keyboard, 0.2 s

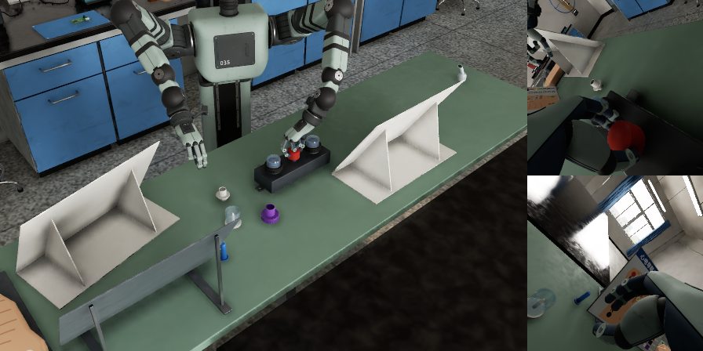R -181 910 1195, 15 94 -32, 39 -35 -85, 27, tips 12 20 104, 20 59 106, 5 59 105, -8 34 55. L 97 1013 1393, 1 100 1, 90 -1 44, 33, tips 14 -17 104, 20 -62 105, 5 -62 105, -8 -35 48. Base. Camera 1097, 0 62 78, 100 0 0

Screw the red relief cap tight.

L> f1 e24 x15 ring 0 -1 -1
